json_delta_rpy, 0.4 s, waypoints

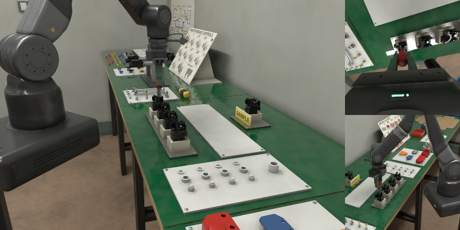R 468 -132 140, 0 0 -100, -78 -63 0, 23. Base. Camera -393 -738 406, 79 50 -35, 54 -84 0

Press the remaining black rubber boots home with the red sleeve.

{"arm": {"position": {"x": 0.5, "y": -0.3, "z": -8.1}, "grip": 0.11}, "base": {"forward": -0.1, "left": -0.1, "turn_left": 0.0}}
